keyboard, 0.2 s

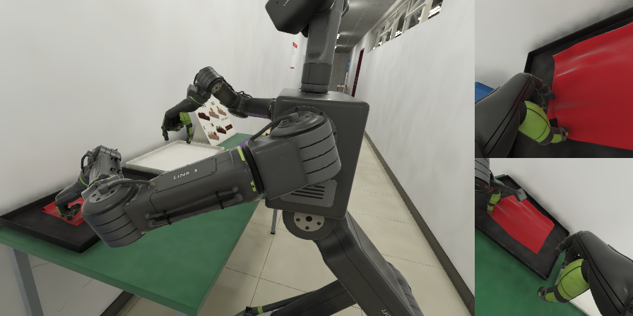R -191 231 826, -1 100 0, -98 -1 21, 43, tips 16 7 125, 15 86 126, 6 43 74, -10 40 66, -21 39 60. L -439 436 645, 0 100 9, 100 0 6, 36, tips 15 -11 124, 15 -81 125, 6 -44 75, -10 -40 66, -21 -39 60. Base. Camera 1235, 2 33 94, 100 -6 0

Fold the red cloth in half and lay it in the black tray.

R> x1 L> r1 w1 x7 thumb 0 1 0 index 0 2 0
